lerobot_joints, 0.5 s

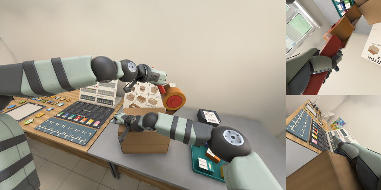R joints 105 -7 82 83 32 15 -61, 463 269 140, 18 32 -93, 45 81 37, 0, tips 53 80 67, 19 68 88, 4 71 93, -12 66 89. L joints 160 32 46 104 18 -5 -129, 574 84 420, 98 6 -20, 0 97 26, 0, tips 48 -55 86, 17 -30 91, 4 -21 66, -6 -17 63. Torso joints 612. Base. Head 17 32. Camera 138 27 588, 81 25 -53, 30 -95 0
{"right_j1.pos": 104.8, "right_j2.pos": -7.1, "right_j3.pos": 82.1, "right_j4.pos": 83.2, "right_j5.pos": 31.5, "right_j6.pos": 15.1, "right_j7.pos": -60.5, "right_grip.pos": 0, "right_thumb_x.pos": 53.4, "right_thumb_y.pos": 80.2, "right_thumb_z.pos": 66.7, "right_index_x.pos": 19.4, "right_index_y.pos": 67.5, "right_index_z.pos": 88.1, "right_middle_x.pos": 4.4, "right_middle_y.pos": 70.9, "right_middle_z.pos": 93.3, "right_ring_x.pos": -11.6, "right_ring_y.pos": 65.9, "right_ring_z.pos": 88.6, "left_j1.pos": 160.4, "left_j2.pos": 31.8, "left_j3.pos": 45.9, "left_j4.pos": 104.3, "left_j5.pos": 17.6, "left_j6.pos": -4.5, "left_j7.pos": -129.4, "left_grip.pos": 0, "left_thumb_x.pos": 48.0, "left_thumb_y.pos": -54.7, "left_thumb_z.pos": 85.7, "left_index_x.pos": 17.0, "left_index_y.pos": -30.4, "left_index_z.pos": 91.2, "left_middle_x.pos": 3.9, "left_middle_y.pos": -20.7, "left_middle_z.pos": 65.8, "left_ring_x.pos": -6.3, "left_ring_y.pos": -16.6, "left_ring_z.pos": 62.7, "t1.pos": 612.3, "forward.pos": 0.0, "left.pos": 0.0, "turn_left.pos": 0.0, "pan.pos": 17.4, "tilt.pos": 32.0}

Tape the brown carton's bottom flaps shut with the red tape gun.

{"right_j1.pos": 104.0, "right_j2.pos": -6.7, "right_j3.pos": 81.4, "right_j4.pos": 83.4, "right_j5.pos": 30.5, "right_j6.pos": 15.5, "right_j7.pos": -61.4, "right_grip.pos": 0, "right_thumb_x.pos": 54.0, "right_thumb_y.pos": 79.7, "right_thumb_z.pos": 67.0, "right_index_x.pos": 19.3, "right_index_y.pos": 67.4, "right_index_z.pos": 88.0, "right_middle_x.pos": 4.4, "right_middle_y.pos": 70.7, "right_middle_z.pos": 93.3, "right_ring_x.pos": -10.5, "right_ring_y.pos": 65.1, "right_ring_z.pos": 88.8, "left_j1.pos": 158.4, "left_j2.pos": 45.8, "left_j3.pos": 51.3, "left_j4.pos": 109.6, "left_j5.pos": 23.6, "left_j6.pos": -4.3, "left_j7.pos": -137.6, "left_grip.pos": 0, "left_thumb_x.pos": 42.6, "left_thumb_y.pos": -63.1, "left_thumb_z.pos": 80.4, "left_index_x.pos": 16.9, "left_index_y.pos": -28.2, "left_index_z.pos": 89.8, "left_middle_x.pos": 3.9, "left_middle_y.pos": -20.4, "left_middle_z.pos": 60.5, "left_ring_x.pos": -5.9, "left_ring_y.pos": -16.5, "left_ring_z.pos": 57.7, "t1.pos": 610.8, "forward.pos": 0.0, "left.pos": -0.1, "turn_left.pos": 0.0, "pan.pos": 17.4, "tilt.pos": 32.0}
